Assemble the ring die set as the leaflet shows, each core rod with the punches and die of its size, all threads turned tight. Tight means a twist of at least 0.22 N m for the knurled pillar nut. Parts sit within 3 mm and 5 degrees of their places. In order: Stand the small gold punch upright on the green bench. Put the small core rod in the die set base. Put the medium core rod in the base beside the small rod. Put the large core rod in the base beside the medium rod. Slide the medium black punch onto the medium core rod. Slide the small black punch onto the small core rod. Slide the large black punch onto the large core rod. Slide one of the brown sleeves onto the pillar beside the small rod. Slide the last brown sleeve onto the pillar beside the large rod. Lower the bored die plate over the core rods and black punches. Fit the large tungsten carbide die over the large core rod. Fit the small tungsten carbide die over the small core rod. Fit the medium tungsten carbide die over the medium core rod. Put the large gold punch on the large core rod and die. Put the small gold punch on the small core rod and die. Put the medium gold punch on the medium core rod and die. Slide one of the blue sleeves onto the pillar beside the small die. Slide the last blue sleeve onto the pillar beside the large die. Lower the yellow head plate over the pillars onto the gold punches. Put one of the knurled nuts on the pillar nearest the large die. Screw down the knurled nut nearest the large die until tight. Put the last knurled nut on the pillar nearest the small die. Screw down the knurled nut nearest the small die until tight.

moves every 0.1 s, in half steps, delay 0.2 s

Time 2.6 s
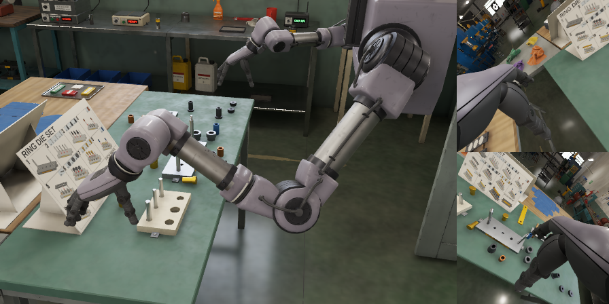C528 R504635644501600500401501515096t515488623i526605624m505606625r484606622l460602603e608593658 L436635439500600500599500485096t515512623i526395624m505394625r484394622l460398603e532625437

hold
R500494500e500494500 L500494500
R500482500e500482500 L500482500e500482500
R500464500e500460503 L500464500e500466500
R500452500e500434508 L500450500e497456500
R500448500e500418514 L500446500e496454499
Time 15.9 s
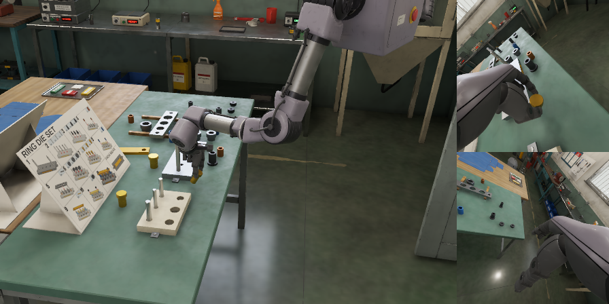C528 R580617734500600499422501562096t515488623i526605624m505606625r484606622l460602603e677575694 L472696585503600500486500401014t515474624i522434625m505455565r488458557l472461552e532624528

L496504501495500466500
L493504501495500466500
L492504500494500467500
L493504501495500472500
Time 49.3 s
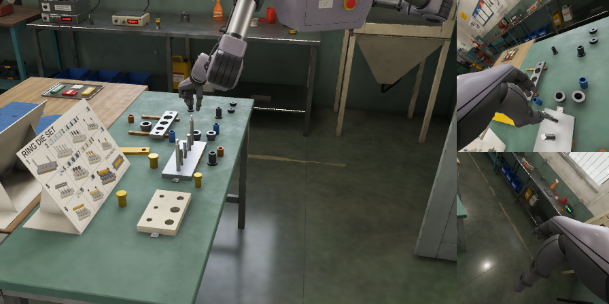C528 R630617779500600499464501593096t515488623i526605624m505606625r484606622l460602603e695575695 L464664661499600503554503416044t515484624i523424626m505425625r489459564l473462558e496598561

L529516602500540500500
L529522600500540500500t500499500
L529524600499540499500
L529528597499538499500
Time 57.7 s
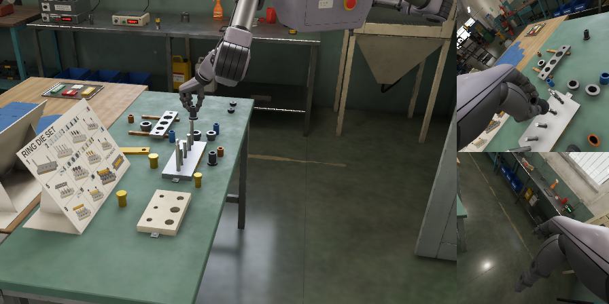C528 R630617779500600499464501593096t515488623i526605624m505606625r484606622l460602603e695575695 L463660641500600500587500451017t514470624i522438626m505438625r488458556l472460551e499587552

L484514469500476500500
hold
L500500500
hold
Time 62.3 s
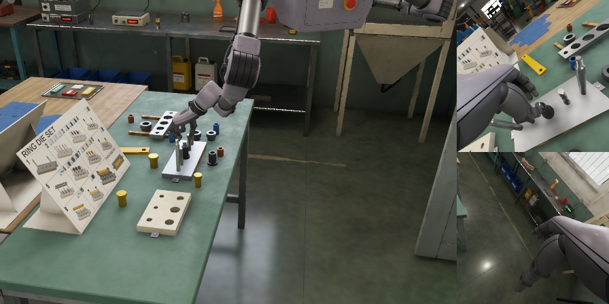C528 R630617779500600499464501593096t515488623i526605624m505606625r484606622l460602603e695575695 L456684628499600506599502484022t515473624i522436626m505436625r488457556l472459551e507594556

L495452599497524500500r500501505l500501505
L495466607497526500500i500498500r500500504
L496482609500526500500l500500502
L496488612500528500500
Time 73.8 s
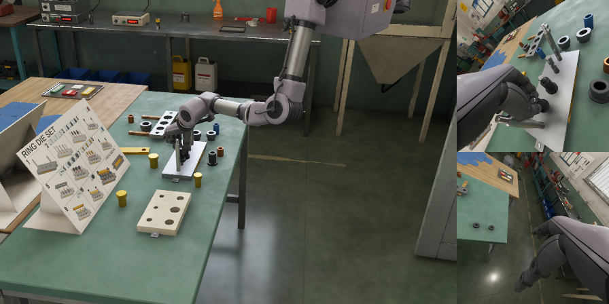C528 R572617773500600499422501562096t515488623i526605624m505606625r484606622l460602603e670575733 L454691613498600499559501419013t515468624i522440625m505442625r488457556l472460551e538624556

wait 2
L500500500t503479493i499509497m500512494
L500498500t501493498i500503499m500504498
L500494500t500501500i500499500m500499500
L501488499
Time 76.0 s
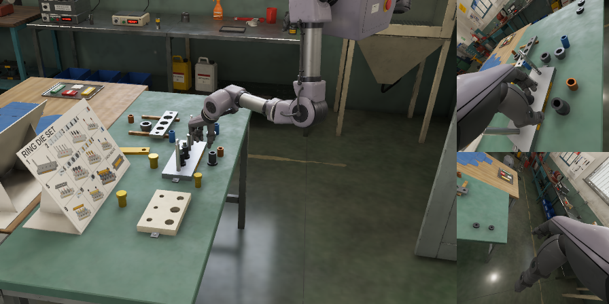C528 R572617773500600499422501562096t515488623i526605624m505606625r484606622l460602603e670575733 L477687623499600500559500420047t515484624i523422625m505422625r489460566l473462559e559627562

L508508503501500499500
hold
hold
hold
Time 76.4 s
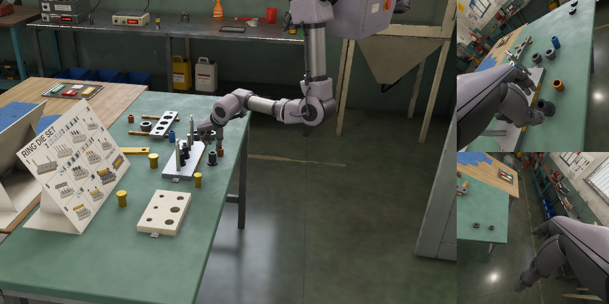C528 R572617773500600499422501562096t515488623i526605624m505606625r484606622l460602603e670575733 L483691625500600500559500419047t515485624i523422625m505422625r489460566l473462559e565627566

L500522500t500498500i500501500m500501500
L499544499t500495500i500505500m500505500
L499546499
L500532500t500496500i500504500m500505500
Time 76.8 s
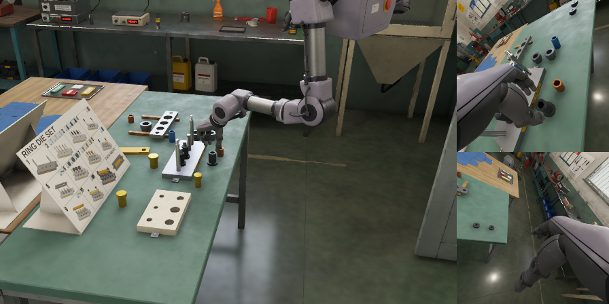C528 R572617773500600499422501562096t515488623i526605624m505606625r484606622l460602603e670575733 L483693625500600500559500419047t515484624i523422625m505422625r489460566l473462559e564627566

L500516500t500497500i500504500m500505500
Lt500497500i500504500m500505500
Lt500497500i500504500m500505500
Lt500497500i500504500m500505500
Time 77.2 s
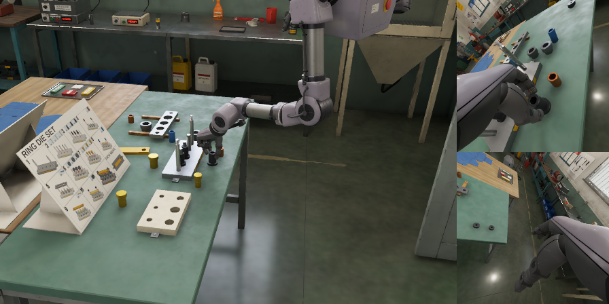C528 R572617773500600499422501562096t515488623i526605624m505606625r484606622l460602603e670575733 L483700625500600500559500419036t515479624i523427625m505428625r489460566l473462559e563627568

Lt500497500i500504500m500505500
Lt500497500i500504500m500505500
Lt500497500i500504500m500505500
Lt500501500i500499500m500501500
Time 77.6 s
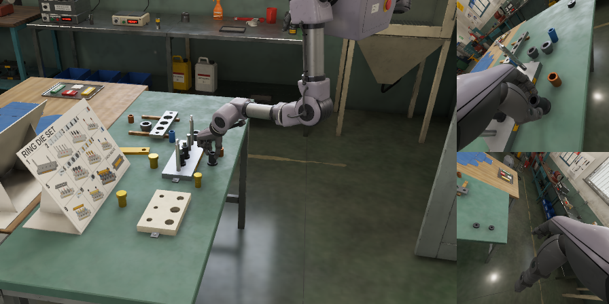C528 R572617773500600499422501562096t515488623i526605624m505606625r484606622l460602603e670575733 L483700625500600500559500419027t515476624i522433625m505435625r489460566l473462559e563627568

L500494500t501489498i500504499m500504498r500500499l500500499
L500486500t502478493i499509497m500509495r500500497l500500498
L499466501500498500500t503471490i499514496m500513494l500500497
L493446504500494500500m500513494r500500497
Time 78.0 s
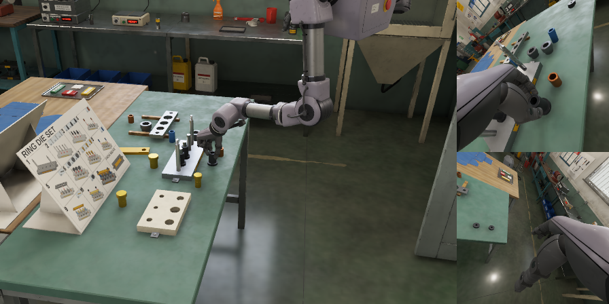C528 R572617773500600499422501562096t515488623i526605624m505606625r484606622l460602603e670575733 L483700625500600500559500419025t515475624i522434625m505436626r489460566l473462559e563627568

L478424515500488500500t502474491i499516495m500515494r500500497l500500498
L463414525500482500500l500500498
L443414541500480500500i499515495r500500497l500500498
L431428550500480500500
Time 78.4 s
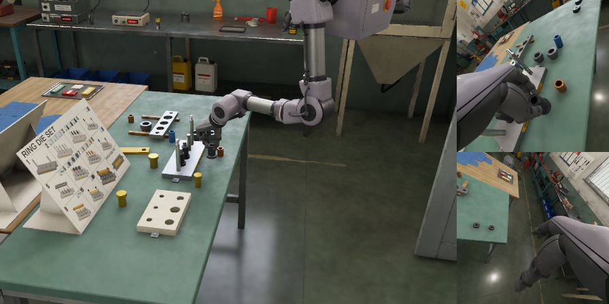C528 R572617773500600499422501562096t515488623i526605624m505606625r484606622l460602603e670575733 L481690626500600500563500422021t516472624i522435625m505437625r489460562l473462556e564627568

L425446552500480500500t502473490r500499497l500499498
L427464551500480500500
L441486540500486500500
L458504529499492501500r500499499l500499498
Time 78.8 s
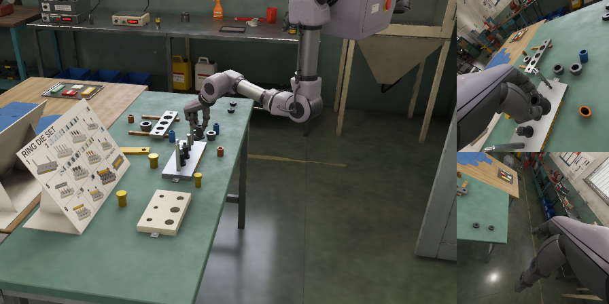C528 R572617773500600499422501562096t515488623i526605624m505606625r484606622l460602603e670575733 L468675635500600500573500432021t516473624i522435625m505438625r489460558l473462554e555629579

L478508515
hold
Lr500499499l500499500
hold
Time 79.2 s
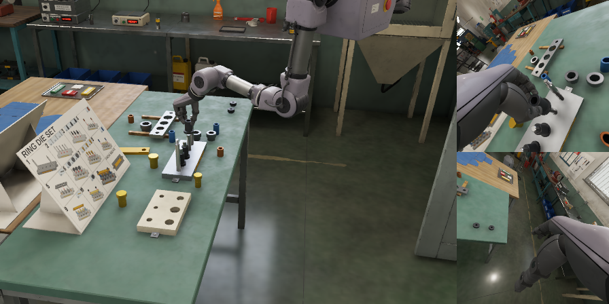C528 R572617773500600499422501562096t515488623i526605624m505606625r484606622l460602603e670575733 L459674642500600500578500437021t515472624i522435625m505438625r488458557l472461551e547629587

hold
L499504499503500500500
L497512497506500497500
L497516497504500499500
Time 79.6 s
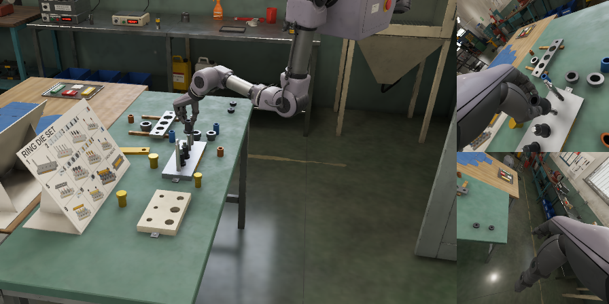C528 R572617773500600499422501562096t515488623i526605624m505606625r484606622l460602603e670575733 L459674642500600500578500437021t515472624i522435625m505438625r488457556l472460551e547629587

L499514499
L501516501
L501520501
L500530500
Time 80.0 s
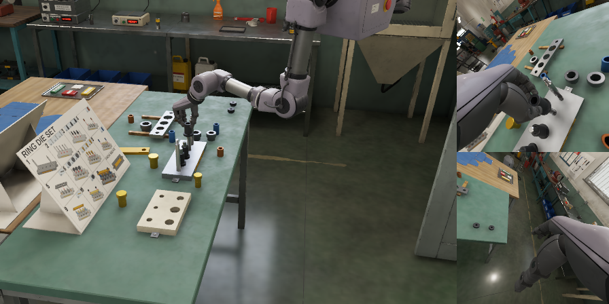C528 R572617773500600499422501562096t515488623i526605624m505606625r484606622l460602603e670575733 L458677642500600502578501437021t515472624i522435625m505438625r488457556l472460551e547629585

L500540500
L500552500
L500556500
L500548500
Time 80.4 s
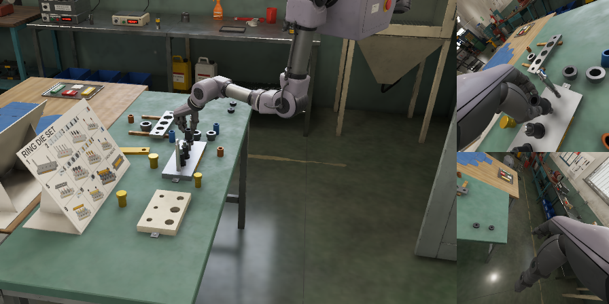C528 R572617773500600499422501562096t515488623i526605624m505606625r484606622l460602603e670575733 L458683642500600502578501437021t515472624i522435625m505438625r488457556l472460551e547629586

L500536500
L500518500
L500506500
hold
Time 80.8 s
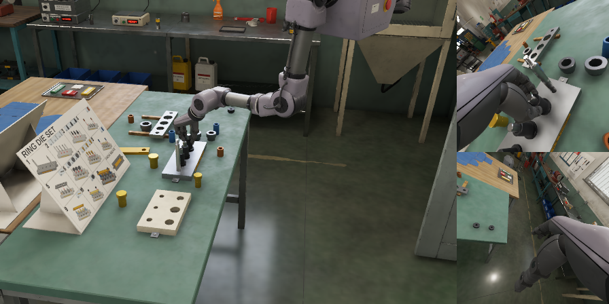C528 R572617773500600499422501562096t515488623i526605624m505606625r484606622l460602603e670575733 L458694642500600503578501437021t515473624i522435625m505438625r488457556l472460551e545629587

hold
Lt501486496i499507498m500507497
L500500500t500499500i500501500m500501500
L500496500t500501500i500499500m500499500
L501490499
L501472499t500500499i500499500m500499500
L500452500i500499500m500499500
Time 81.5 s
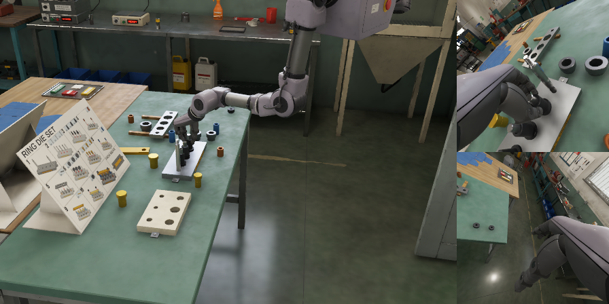C528 R572617773500600499422501562096t515488623i526605624m505606625r484606622l460602603e670575733 L458694642500600502578501437024t516475624i522434625m505437626r488457556l472460551e545629587

L501430499503500497500t500504500i500495500m500495500
L510418499507500493500t500507501i501492500m500490500r500502505l500501504
L534420495514500486500t500508501i501491500m500489500r500501505l501502505
L561440494522500482500t500505500i500495500r500501505l501502506
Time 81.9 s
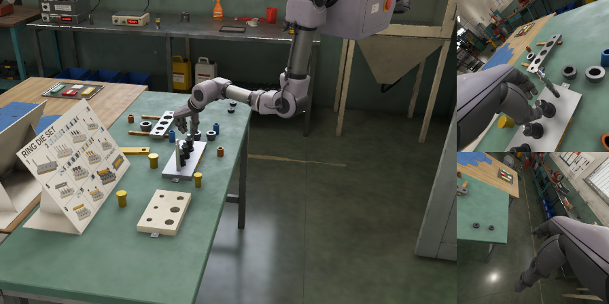C528 R572617773500600499422501562096t515488623i526605624m505606625r484606622l460602603e670575733 L459682642501600504578502438030t515477624i522431625m505433626r488457556l472460551e547629585

L585478493524500479500r500501505l500501504
L592516495526500478500r500501505l500501503
L588548496526502478500
L575566494526502478500l500500501
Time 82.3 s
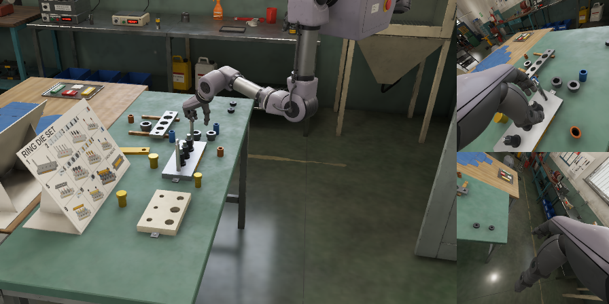C528 R572617773500600499422501562096t515488623i526605624m505606625r484606622l460602603e670575733 L472673641513598518578501438044t515483624i523424625m505423626r489460563l473462558e553629578

L555576494522500479500r500500501
L540576495520498483500
L521566496516500488500
L510552496509500492500
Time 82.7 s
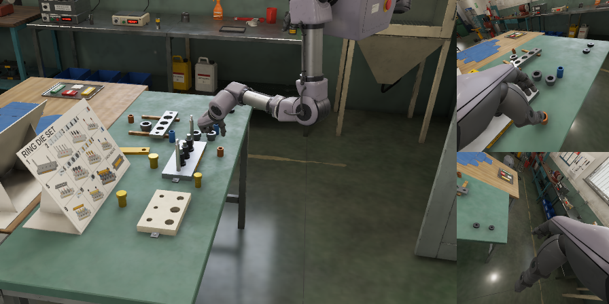C528 R572617773500600499422501562096t515488623i526605624m505606625r484606622l460602603e670575733 L487686641527590534578500438044t515483624i523424625m505423626r489460566l473462559e561628569

L501528499
L500510500501500499500
hold
hold
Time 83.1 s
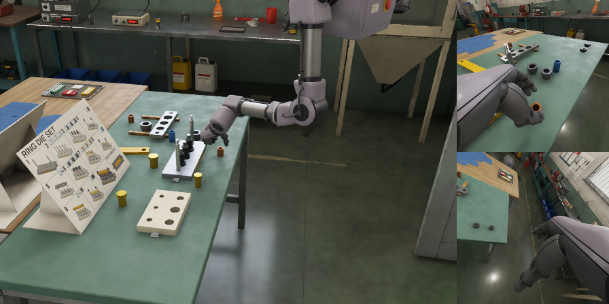C528 R572617773500600499422501562096t515488623i526605624m505606625r484606622l460602603e670575733 L489695641531587539578500438044t515483624i523424625m505423626r489460566l473462559e559628567

hold
hold
L501526501t500497501i500503500m500504500
L501548501t500495501i500505500m500506500
L501548501
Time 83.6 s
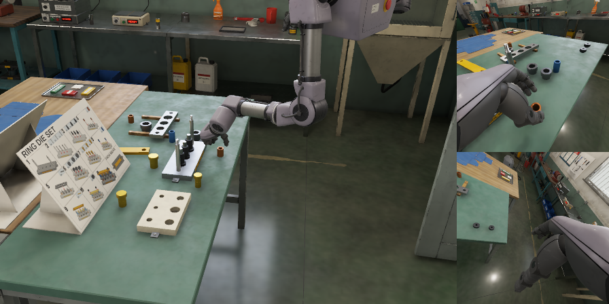C528 R572617773500600499422501562096t515488623i526605624m505606625r484606622l460602603e670575733 L489695641531586539578500438044t515483624i523424625m505423626r489460566l473462559e559628567

L500532500t500495500i500505500m500506500
L500516500t500494500i500505500m500506500
Li500505500m500506500
Lt500495500i500505500m500506500
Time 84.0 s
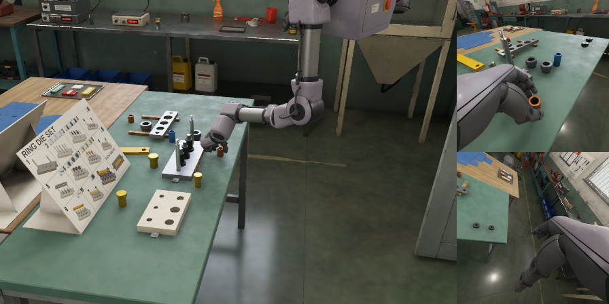C528 R572617773500600499422501562096t515488623i526605624m505606625r484606622l460602603e670575733 L489703641532586539578500438034t515478625i523429625m505429626r489460566l473462559e556628570

Lt499494500i500505500m500506500
Lt499499499i500505500m500501499
Li500505500
Lt501491498i500503499m500505498
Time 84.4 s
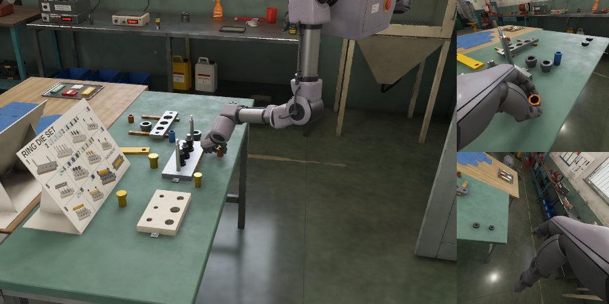C528 R572617773500600499422501562096t515488623i526605624m505606625r484606622l460602603e670575733 L489704641531586539578500438022t515473625i522436625m505436626r489460566l473462559e556628570

Lt502479495i500506498m500510497r500500497l500500498
Lt503474493i499508497m500512496
Lt502477492i499510496m500512495r500500497l500500497
L500496500m500513495r500500497
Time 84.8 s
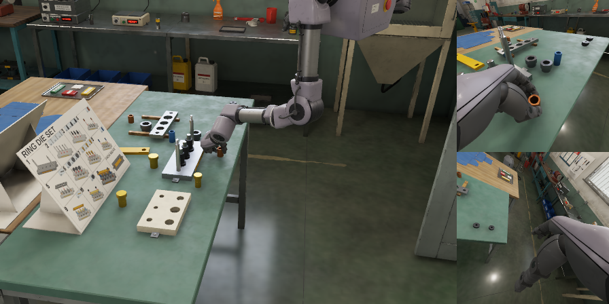C528 R572617773500600499422501562096t515488623i526605624m505606625r484606622l460602603e670575733 L489704641531587539578500438020t515472624i522438626m505437625r489460566l473462559e556628570

L499486499t502478492i499511496l500500498
L497470497t502477492r500500497l500500498
L494452494m500514494r500500497l500500498
L486434486499500501500t502476491l500499498
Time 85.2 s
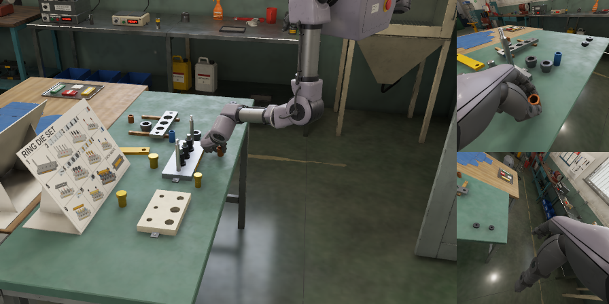C528 R572617773500600499422501562096t515488623i526605624m505606625r484606622l460602603e670575733 L489703641531587539578500438018t515470624i522437625m505437626r489460561l473462556e556628569

L475422474497500503500t502474491i499512496m500515494r500499497l500499498
L460420461497500503500t503472489i499513495m500516493l500499498
L453426451497500503500t503470488i499514495l500499498
L446432444497500503500r500499499
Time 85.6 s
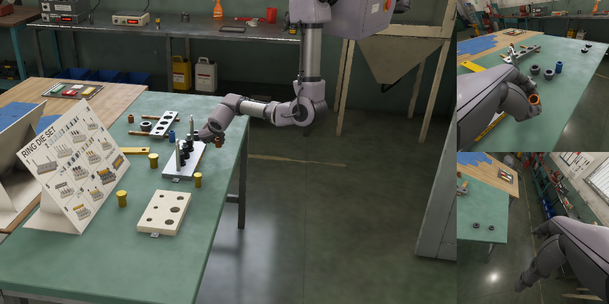C528 R572617773500600499422501562096t515488623i526605624m505606625r484606622l460602603e670575733 L486690638530587538578500438018t515470624i522438625m505437626r488459558l473461553e557627563

L443438441497500503500l500499499
L440442438497500503500
L436446434497500503500
L435452432496500501500
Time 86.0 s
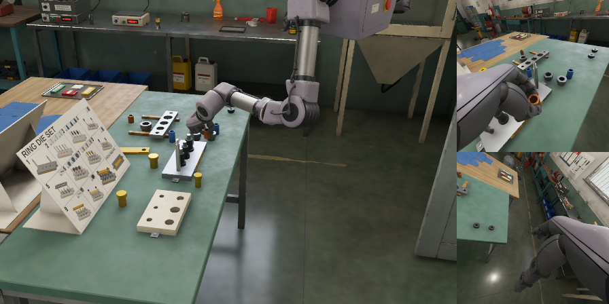C528 R572617773500600499422501562096t515488623i526605624m505606625r484606622l460602603e670575733 L476676627528589536578500438017t515470624i522438625m505437626r488458556l472460551e547622548

L435458432494500503500
L438466435
L446478444497500503500
L457490455
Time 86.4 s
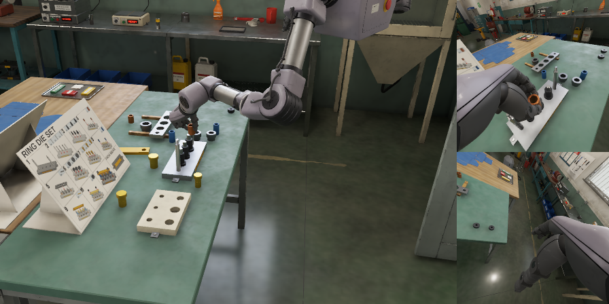C528 R572617773500600499422501562096t515488623i526605624m505606625r484606622l460602603e670575733 L462666613527591533578500438017t515470624i522438625m505437626r488458556l472460551e531608530

L469502468
L483504483
L494502494
hold
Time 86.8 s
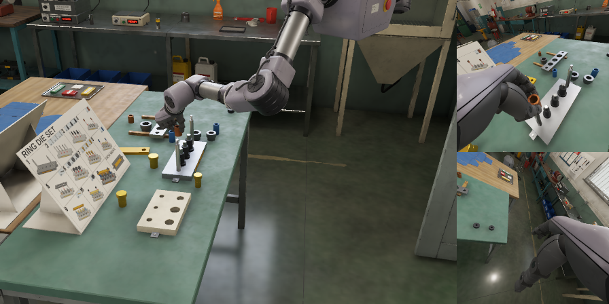C528 R572617773500600499422501562096t515488623i526605624m505606625r484606622l460602603e670575733 L454663603526591532578500438017t515470624i522438625m505437626r488458556l472460551e522598523

hold
hold
L501506501497500506500
L504516501496500510500
L504528501497500508500
